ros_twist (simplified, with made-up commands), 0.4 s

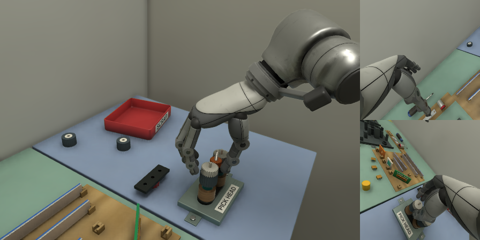R 503 -240 938, 1 1 -100, 77 64 2, 36, tips 14 25 134, 25 76 136, 7 77 136, -11 77 131. L 649 183 1101, 0 0 -100, -100 0 0, 104, tips 9 10 133, 25 -112 135, 6 -113 135, -11 -113 131. Base. Camera 302 77 1220, 58 -67 -48, -74 -67 5

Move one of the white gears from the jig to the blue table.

right_twist: {linear: {x: 0.000, y: -0.001, z: -0.001}, angular: {x: 0.00, y: 0.00, z: 0.00}}
right_gripper: {position: 0.022}
right_thumb: {thumb_x: 0.002, thumb_y: 0.016, thumb_z: 0.000}
right_index: {index_x: 0.000, index_y: -0.019, index_z: 0.000}
right_middle: {middle_x: 0.000, middle_y: -0.018, middle_z: 0.000}
right_ring: {ring_x: 0.000, ring_y: -0.016, ring_z: 0.000}
left_twist: {linear: {x: 0.000, y: 0.000, z: 0.000}, angular: {x: 0.00, y: 0.00, z: 0.00}}
left_gripper: {position: 0.104}
left_thumb: {thumb_x: 0.000, thumb_y: 0.000, thumb_z: 0.000}
left_index: {index_x: 0.000, index_y: 0.000, index_z: 0.000}
left_middle: {middle_x: 0.000, middle_y: 0.000, middle_z: 0.000}
left_ring: {ring_x: 0.000, ring_y: 0.000, ring_z: 0.000}
cmd_vel: {linear: {x: 0.000, y: 0.000}, angular: {z: 0.000}}
